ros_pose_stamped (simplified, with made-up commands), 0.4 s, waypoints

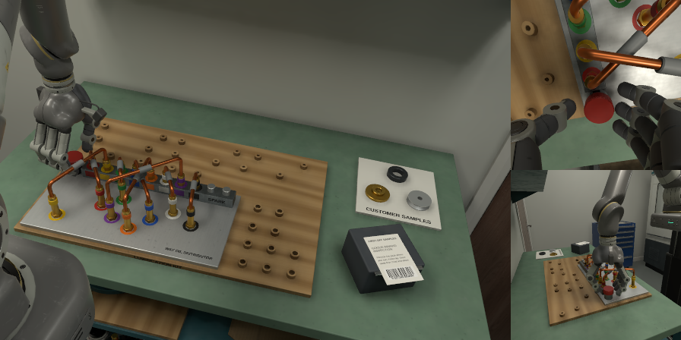R 571 225 71, 0 0 -100, -98 19 0, 54, tips 0 -40 175, 30 38 178, 0 38 178, -30 37 178. Base. Camera -120 -318 758, 75 13 -65, 26 -96 9
pose: {position: {x: 0.5712, y: 0.2248, z: 0.0708}, orientation: {x: -0.635, y: 0.773, z: -0.001, w: 0.000}}
gripper: {position: 0.0544}
thumb: {thumb_x: 0.0000, thumb_y: -0.0400, thumb_z: 0.1755}
index: {index_x: 0.0303, index_y: 0.0378, index_z: 0.1780}
middle: {middle_x: 0.0000, middle_y: 0.0377, middle_z: 0.1783}
ring: {ring_x: -0.0303, ring_y: 0.0372, ring_z: 0.1782}
base: {forward: 0.0000, left: 0.0000, turn_left: 0.000}

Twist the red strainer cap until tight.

pose: {position: {x: 0.5711, y: 0.2250, z: 0.0705}, orientation: {x: -0.634, y: 0.774, z: -0.001, w: 0.000}}
gripper: {position: 0.0313}
thumb: {thumb_x: 0.0000, thumb_y: -0.0290, thumb_z: 0.1755}
index: {index_x: 0.0303, index_y: 0.0258, index_z: 0.1780}
middle: {middle_x: 0.0000, middle_y: 0.0257, middle_z: 0.1783}
ring: {ring_x: -0.0303, ring_y: 0.0251, ring_z: 0.1782}
